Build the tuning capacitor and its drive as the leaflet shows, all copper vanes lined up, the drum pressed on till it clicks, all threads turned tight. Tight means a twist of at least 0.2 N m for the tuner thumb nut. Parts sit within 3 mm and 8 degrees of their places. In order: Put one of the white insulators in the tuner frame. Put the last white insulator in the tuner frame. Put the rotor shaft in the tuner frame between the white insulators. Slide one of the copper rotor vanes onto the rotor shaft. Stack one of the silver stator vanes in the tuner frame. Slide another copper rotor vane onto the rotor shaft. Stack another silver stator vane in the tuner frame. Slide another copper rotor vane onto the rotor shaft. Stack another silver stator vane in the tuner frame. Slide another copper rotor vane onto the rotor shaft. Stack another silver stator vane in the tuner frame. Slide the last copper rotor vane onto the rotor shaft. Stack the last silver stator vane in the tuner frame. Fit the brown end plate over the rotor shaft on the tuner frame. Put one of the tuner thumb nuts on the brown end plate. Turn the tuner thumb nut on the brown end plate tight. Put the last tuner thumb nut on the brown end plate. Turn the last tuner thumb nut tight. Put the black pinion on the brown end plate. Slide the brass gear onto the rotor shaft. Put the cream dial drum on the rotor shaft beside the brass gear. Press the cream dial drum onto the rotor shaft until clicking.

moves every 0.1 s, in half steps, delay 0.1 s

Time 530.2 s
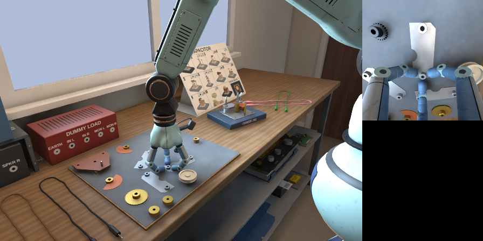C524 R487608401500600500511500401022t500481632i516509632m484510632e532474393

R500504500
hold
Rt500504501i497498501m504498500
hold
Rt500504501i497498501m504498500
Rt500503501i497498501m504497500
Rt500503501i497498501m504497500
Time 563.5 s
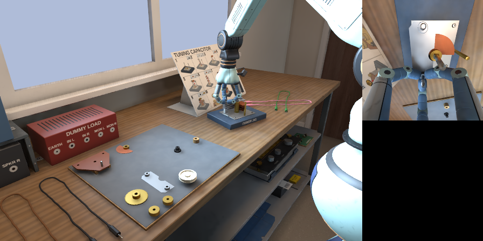C524 R542592493498600498503498400009t500488631i512507632m490506633e570472436

hold
Rt500504498i493497496m509497494
R500500500t500501500i499500500m501500500
Rt500498500i502501500m498501500
Rt500495500i504502500m496502500
Ri504502500
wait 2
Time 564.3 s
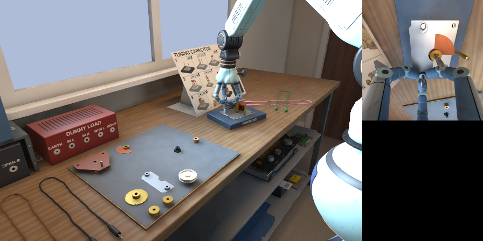C524 R542592493498600498503498400016t500484631i515508632m487507633e570472436

Rt500499500m499501500
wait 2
R500490500
R500476500
R500456500i500500501m499501500
R498442500t500499501
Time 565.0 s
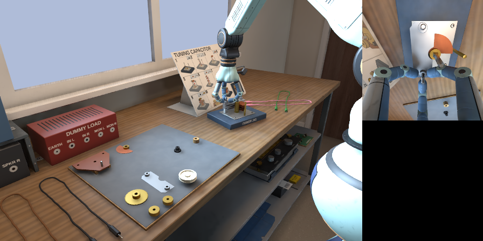C524 R542590493498600498503498400019t500483631i516509632m485508633e570471435

R490444494
R480456486t500494501i504503500m495503500
R457478473
R433498459
R415512446500502498500i502501500
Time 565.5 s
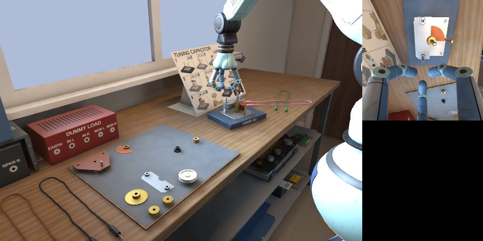C524 R538577490498600499503499400027t500478633i519511633m481511633e570464429

R407518440
R403522436500502500500
R403524436500504500500
R401524434500504500500
R401522436500504500500
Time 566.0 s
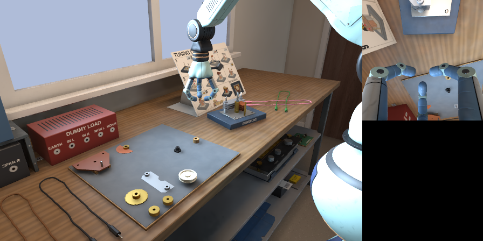C524 R512582473499600499501499400031t500476633i520512633m480512633e557467423

R401524436
R403524436500504502500
R401524434500504502500
R403522436502504500500
R403524436
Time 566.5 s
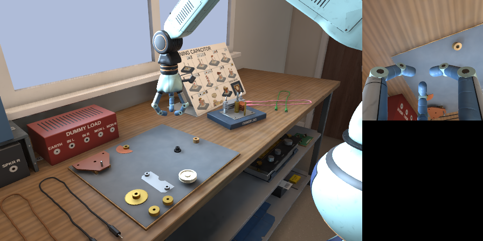C524 R485588455500600499498499400031t500476633i520512633m480512633e542476416

R401524436500504500500
R403524438
R407526440
R425530450
R445532463500502502500
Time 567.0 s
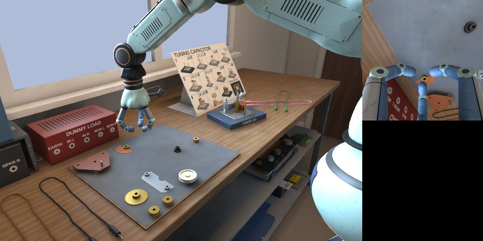C524 R458595438501600500495500400031t500476633i520512633m480512633e527491408

R468528479
R488522492
R498512498
R498504500
hold
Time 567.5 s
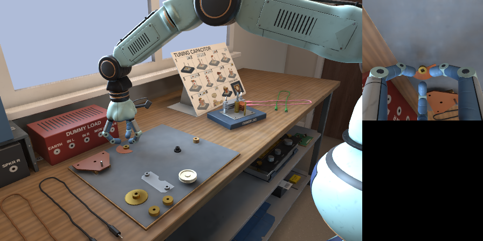C524 R450601433500600500494500400031t500476633i520512633m480512633e522500405

hold
hold
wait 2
R500508500
R500516498500498500500
R500524498
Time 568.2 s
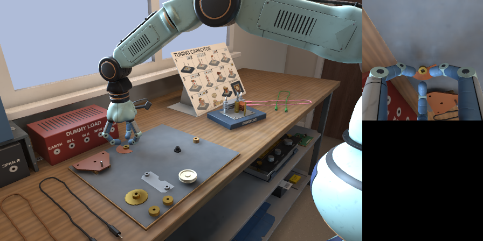C524 R450603433500600500494500400031t500476633i520512633m480512633e522501405

R500528498
R500522500
R500514500
hold
R500504500m499500500
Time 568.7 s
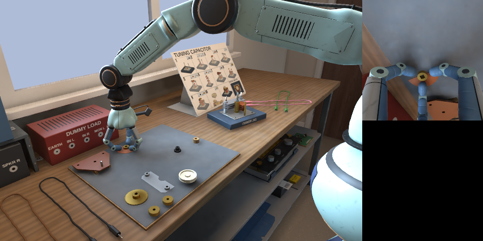C524 R450608432500600500495500400031t500476633i520512632m480512632e521505405

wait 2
Rt500505500i496498501m503498501
hold
Rt500505500m504498501
Rt500504500i496498500m504498500
Rt500503500i496498500m504498500
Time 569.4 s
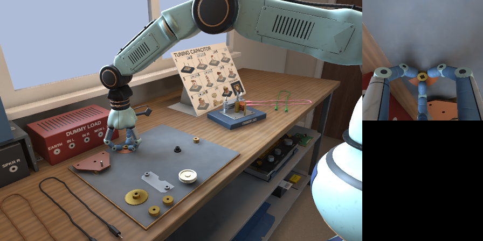C524 R450608432500600500495500400022t500482633i517510632m483510632e521505406

Rt500503500i496498500m504498500
Rt500499500i496498501m501499501
Rt500503497i496497497m504498497
Rt500507495i491495493m509495493
Rt500511493i487493490m514492490
Rt500509494i488493491m512493491
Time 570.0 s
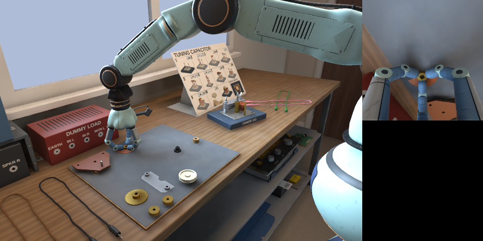C524 R450608432500600500495500400015t500484632i513507632m486508631e521505406

hold
hold
R500490500
R504478502
R518464512500502500500
R536456523500510500500
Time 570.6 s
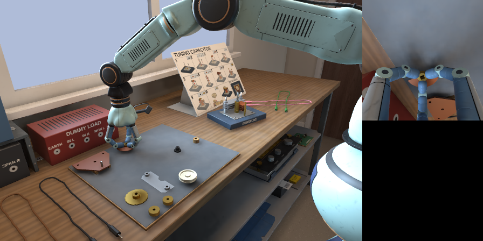C524 R451605433500600500495500400015t500485631i513507631m486508631e521503405

R565456539500526500500
R587464550500546498500
R593470554500568498500
R591474554500586500500
R585476550500594500500
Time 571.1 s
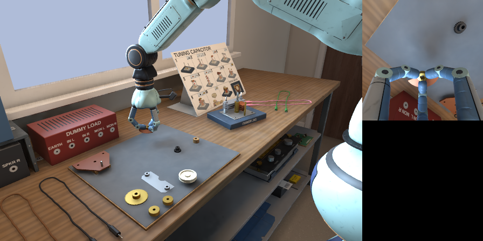C524 R471595445500600500454500411015t500485631i513507631m486508631e532485411

R581478546500598498500
R577480544500596498500
R577480546500596498500
R577480546500598498500
R575480544500598498500
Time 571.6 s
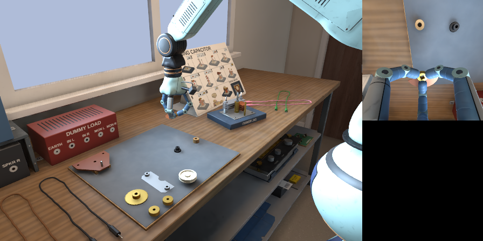C524 R493589458500600500401500484015t500485631i513507631m486508631e545473417

R575480544500596500500
R577478544500596500500
R577478544500596498500
R577480544500598498500
R577480546500598498500
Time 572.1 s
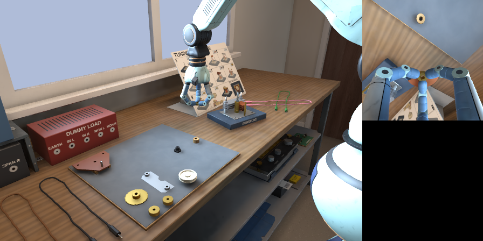C524 R514584470500600500427500569015t500485631i513507631m486508631e557466421

R577480546500596498500
R581480546502598498500
R585480548502596500500
R589482552500584500500
R595486556500570498500
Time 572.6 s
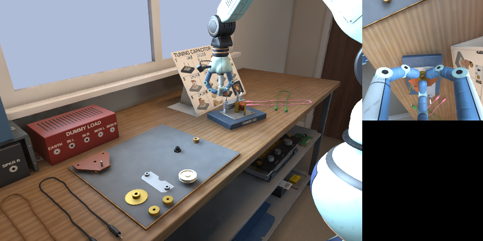C524 R536578483500600500509500600015t500485631i513507631m486508631e568462425

R585496550500548498500
R567504539502526498500
R543510525502510498500
R520514512500504500500t500508496m512492492
R506512504
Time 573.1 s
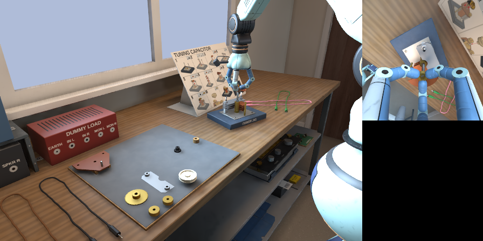C524 R554579494500600500541500591015t500485631i513507631m486508631e577463430

hold
hold
hold
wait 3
R500502500500498500500
R502504500
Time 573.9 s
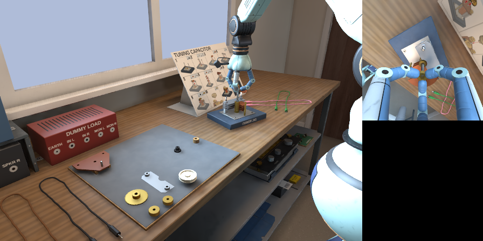C524 R555580494500600500541500591014t500484632i512507631m486507631e577463431

R502506500500498500500
R500508500
R500508502
R500508502
R500510500
